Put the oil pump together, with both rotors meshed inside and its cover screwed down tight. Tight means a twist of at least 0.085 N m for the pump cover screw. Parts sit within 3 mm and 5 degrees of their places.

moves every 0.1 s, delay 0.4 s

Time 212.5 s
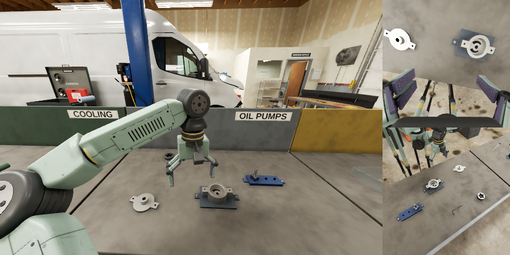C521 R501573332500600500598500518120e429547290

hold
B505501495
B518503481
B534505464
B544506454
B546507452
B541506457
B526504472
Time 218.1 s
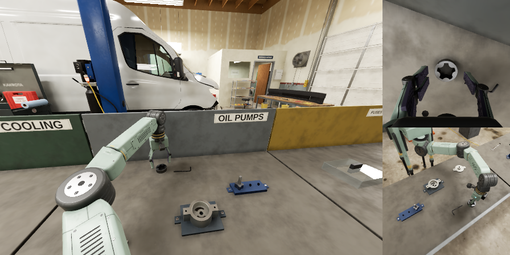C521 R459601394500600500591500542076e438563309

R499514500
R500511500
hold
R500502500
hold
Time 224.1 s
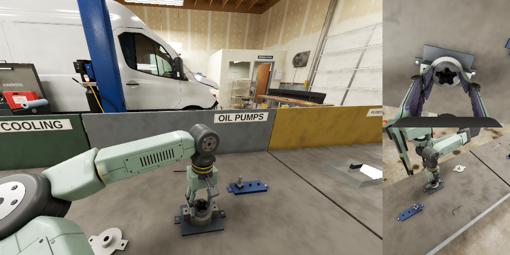C521 R508597329500600500593500536057e428549290

hold
R500500500500500500510
R500500500500500500509
hold
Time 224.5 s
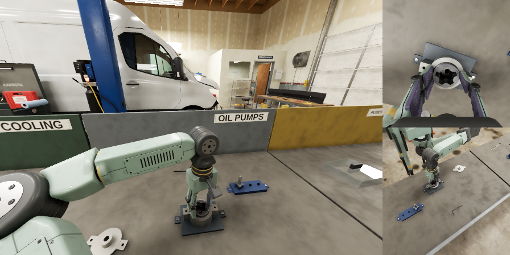C521 R508599329500600500590500544057e428548289

hold
hold
hold
R505494503500500500468
R511488508e510497512
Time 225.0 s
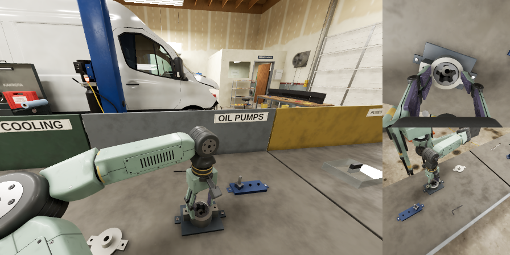C521 R508599329500600500590500544066e428548289

R521486515e518505528
R531488521e527504536
R538490526
R541489528
R541489529
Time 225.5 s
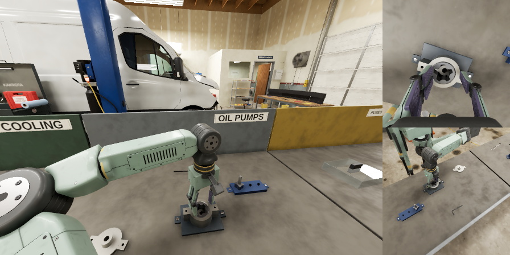C521 R510596331500600500590500544056e430548292

R541490529
R541490529
R540490528
R536493525
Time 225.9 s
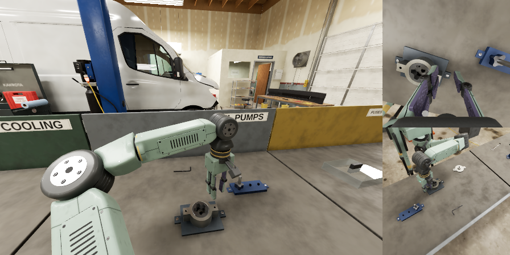C521 R526591342500600499590501544034e444547307

R530498521
R519505514
R511510508
R504508504
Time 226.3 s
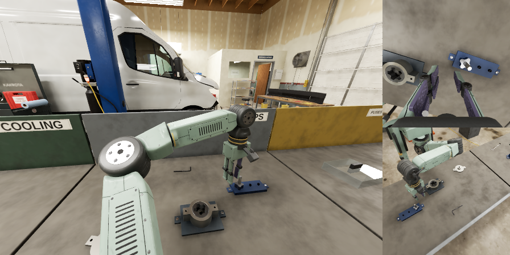C521 R543587354500600499590501544034e463544317

R501503501
hold
hold
R500506500
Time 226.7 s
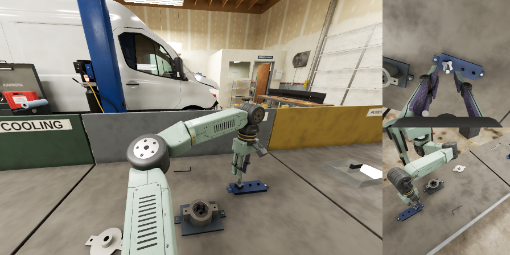C521 R553588360500600499590501544034e474546322

R500512500
R500517500
R500517500
R500514500
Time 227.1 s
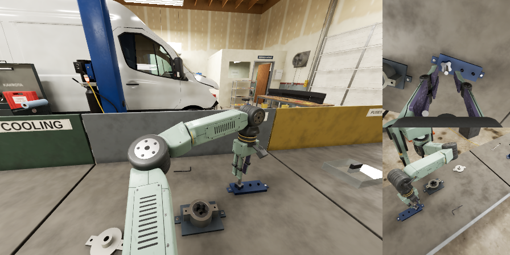C521 R553589361500600500590500544034e474546322

R500510500
R500505500
hold
R500500500
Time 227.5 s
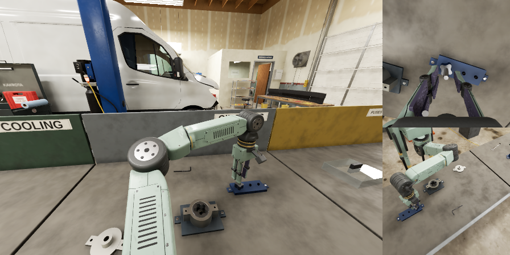C521 R553595361500600500590500544034e472549323

R500500500500500500466
hold
hold
hold
hold
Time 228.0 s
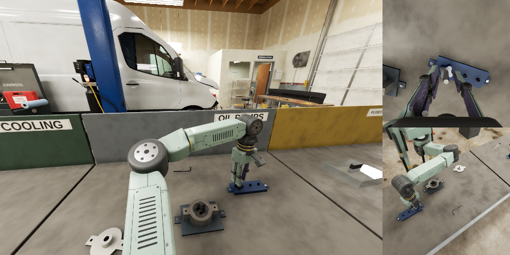C521 R553598361500600500590500544034e472550323

hold
hold
hold
hold
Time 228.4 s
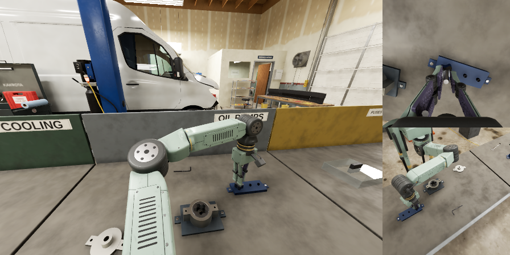C521 R553598361500600500590500544012e472550323

hold
R500495500
R500490500
R500486499
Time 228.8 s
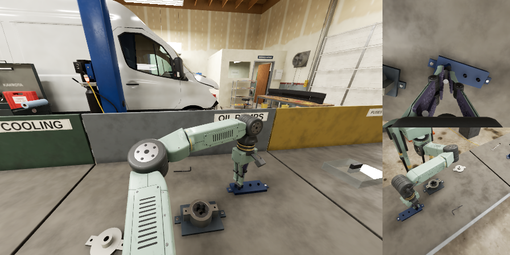C521 R553598361500600500590500544009e472550323

R500487499
R500491500
hold
hold
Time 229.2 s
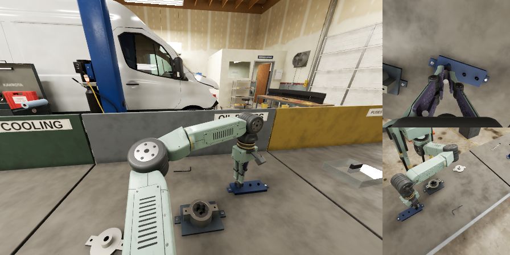C521 R553595361500600500590500544009e472549323

hold
R493498495500501500500
R485495489500503500500
R475492483500506500500
R468491477500509500500e466495483
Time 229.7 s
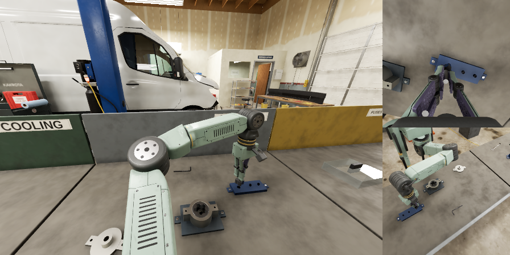C521 R553592361500600500590500544009e473547322

R462491473500512500500
R459490471499515500500
R459490471499516501500
R459490471499516501500
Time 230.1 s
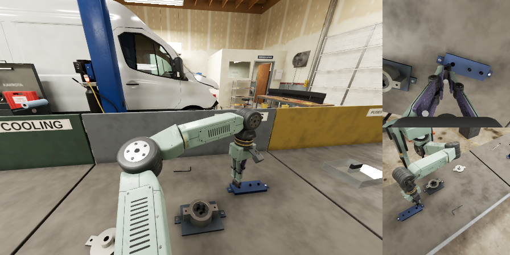C521 R547591356500600500592500539009e466547320

R460490471499515501500
R460490472499514500500
R466494477499510500500
R473500481499507501500
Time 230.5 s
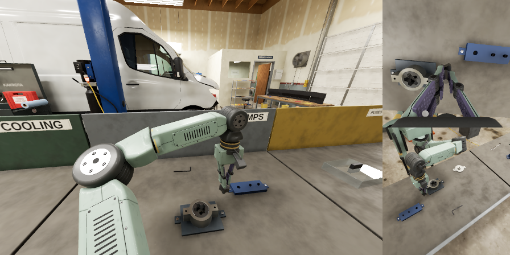C521 R530587344500600501598499520009e449547310

R484509488499505501500e486507488
R492514494499503500500e490501488
R498514498e494496490
R500510500e497494493
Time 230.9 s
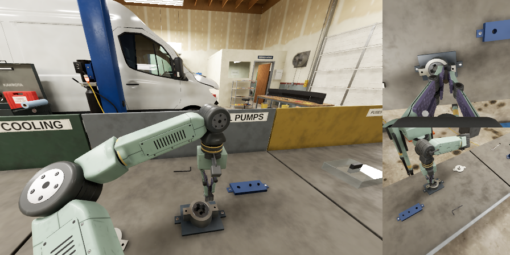C521 R514583333501600501600499500009e434552300

R500506500e499496496
hold
hold
hold
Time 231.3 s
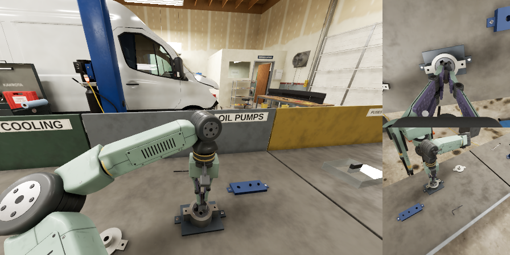C521 R509588329500600500600500495009e430553295

R500500500
R500501500500501500500
R499502500
R500503500
R500503500
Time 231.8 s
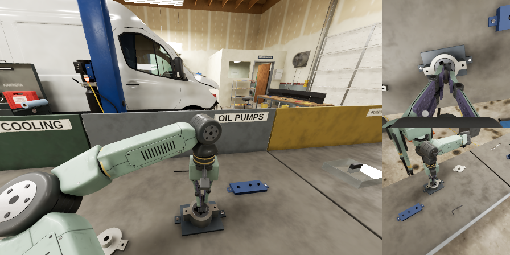C521 R509590329500600500600500495009e429552294

R500503500
hold
hold
hold
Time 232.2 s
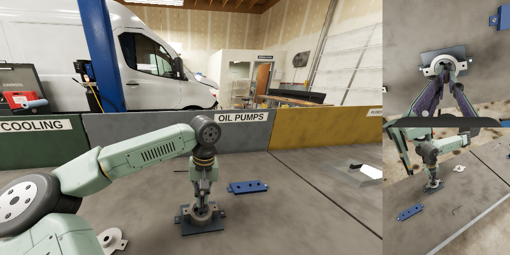C521 R509591329500600500600500495009e429553294

R500503500
R500507500
R500509500
R500508500
R500505500500499500500
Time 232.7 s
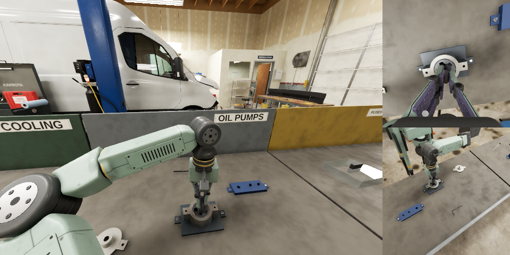C521 R509592329500600500600500495009e429553294

hold
hold
R500500500500500500516
hold
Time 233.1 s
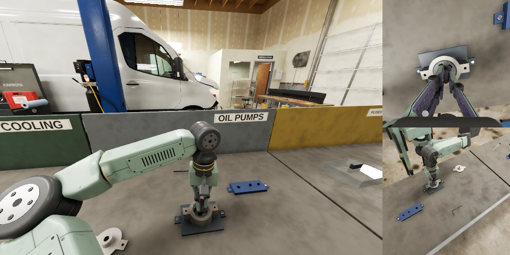C521 R509595329500600500600500495009e428555294

hold
hold
hold
hold
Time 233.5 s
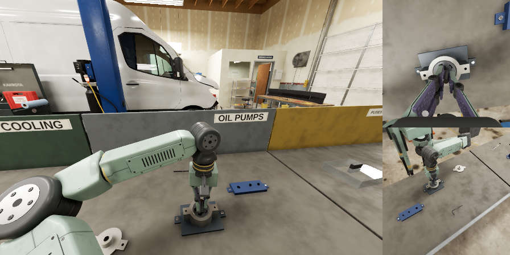C521 R509596329500600500600500496011e428555294

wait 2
R500490500
R499480499500500500524
R496475498
R490475497500499500500
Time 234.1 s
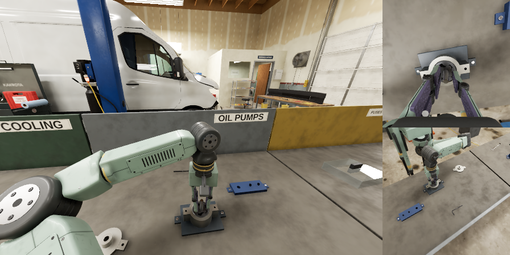C521 R509596329500600500600500496026e428555294

R482483496500498500500
R473492493500497500500
R463500490500497500500e478507468
R455505488500496501500e476500453
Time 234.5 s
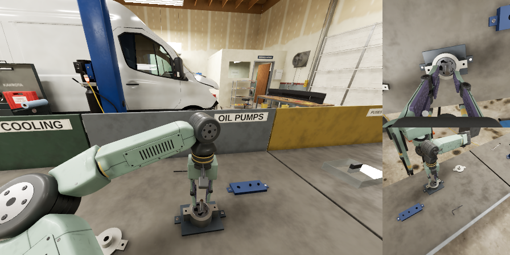C521 R508587329500600500600500496034e429552293

R452508487500495501500e477501448
R451508487500494500500e481500444
R451508487500494500500e485502446
R450508486499494501500e490499444
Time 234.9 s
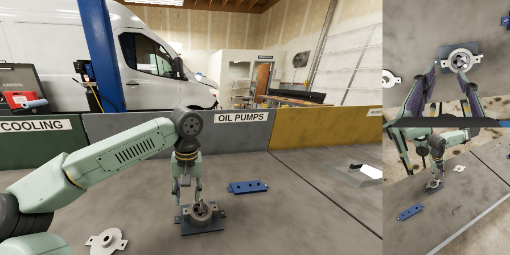C521 R494584325501600500600499500049e423553284

R451508487499494501500e493503450
R451507487500494500500e497503452
R451507487500495500500e500501454
R452508487500495501500e500507462
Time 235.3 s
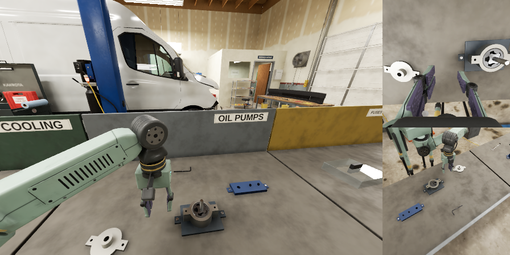C521 R473588319501600500600499509049e414554260

R457510488500496501500e501509469
R464513490500497501500e505500471
R476516494e504498480
R487516497500499501500
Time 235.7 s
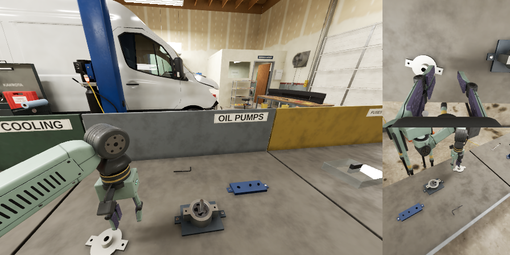C521 R451591314501600500599499517049e412555238

R495511499
hold
R501500500
hold
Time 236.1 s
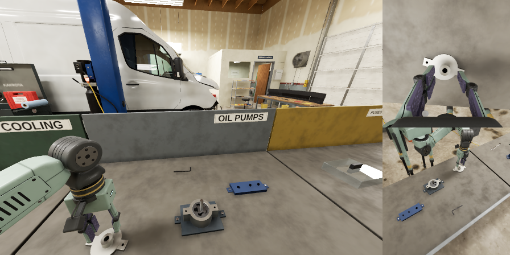C521 R438598310500600500598500521049e413557226

R500501500
R501505499
R502509499
R501512499
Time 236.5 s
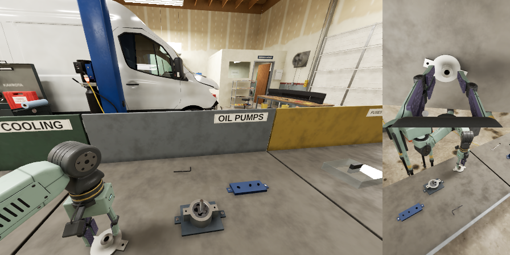C521 R437600310500600500598500521049e413559225

R500512500
R500511500
R501509500
hold
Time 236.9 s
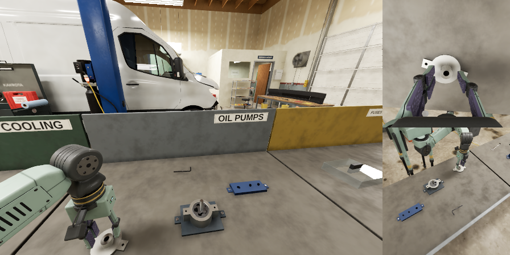C521 R438602309500600500598500521049e413560225

R500501500
R500500500500500500466
hold
hold
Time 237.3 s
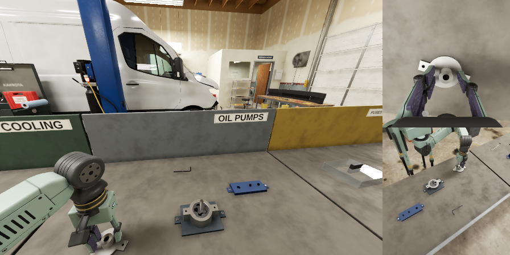C521 R438607309500600500598500521050e412562224

hold
hold
hold
hold
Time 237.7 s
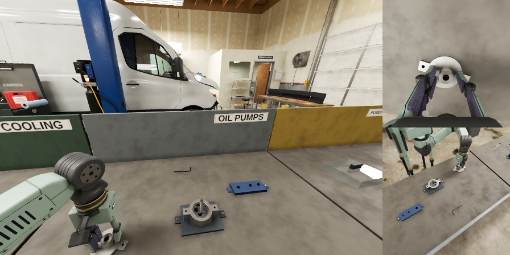C521 R438607309500600500598500521041e412563224

hold
hold
hold
R499495500
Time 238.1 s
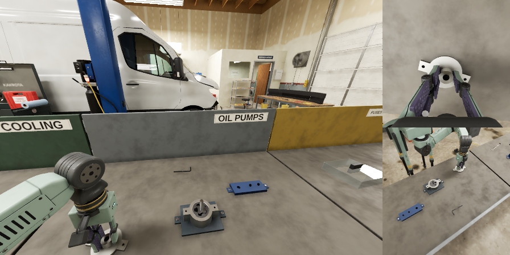C521 R438607309500600500598500521029e412563224

R500490500
R500487500
R500487500
R500491500
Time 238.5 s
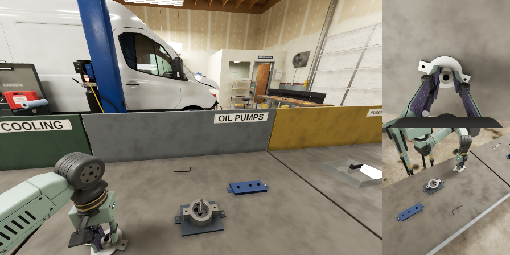C521 R438607309500600500598500521028e412563224

hold
hold
hold
R507496502
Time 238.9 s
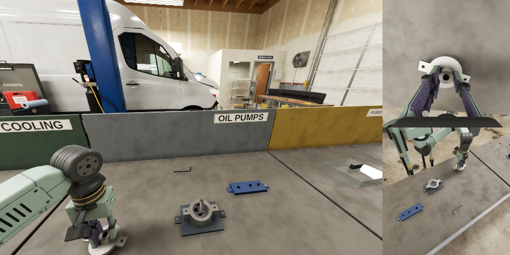C521 R438601309500600500598500521028e412561225

R515491504500499500500e502489507
R526487507500498500500e503483513
R535486510500497500500e504479521
R542485512500496500500e506476527
R547484513500496499500e503484535
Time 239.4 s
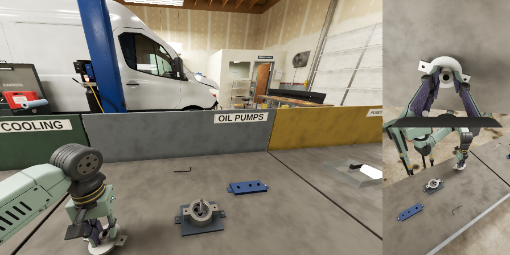C521 R439601310500600500598500521028e413560225

R547484513500496499500e502490540
R547484514500495499500e503493545
R546484513500494500500e506492544
R546484513500495500500e512485541
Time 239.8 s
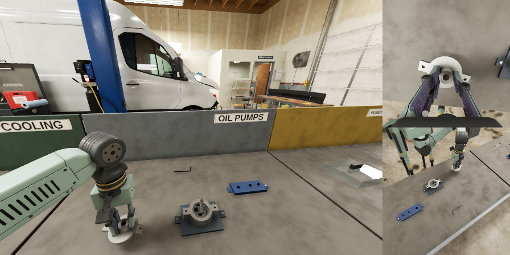C521 R453595314499600500597501526028e414550234

R546484513500495499500e514489544
R546484513501495499500e514497549
R545484513501495499500e518495547
R544486513500496500500e522493544
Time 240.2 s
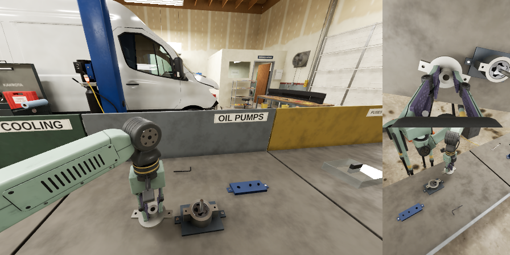C521 R473588319499600500594501533028e416546253

R539491511500497500500e521497540
R531497509500498500500e517499530
R520506506500498499500e509507522
R511514503e502516518
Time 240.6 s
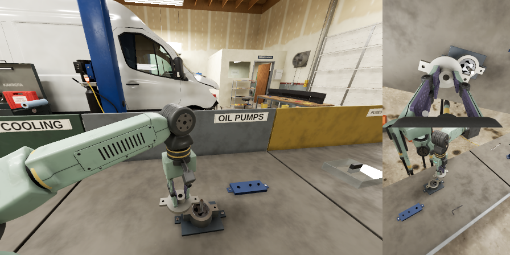C521 R494581325500600500592500540028e424542273

R505515501e498515512
R502511500
R500505500
hold
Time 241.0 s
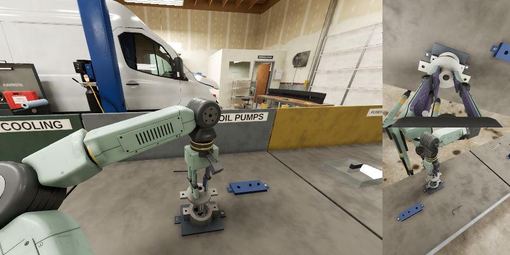C521 R508579329500600499590501543028e431541288

hold
hold
R500500499
R499502499
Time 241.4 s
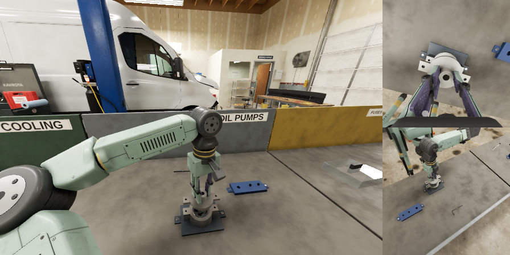C521 R509585330500600500590500544028e431546291

R499503500
R500504500
R500504500
R500504500
R500508500
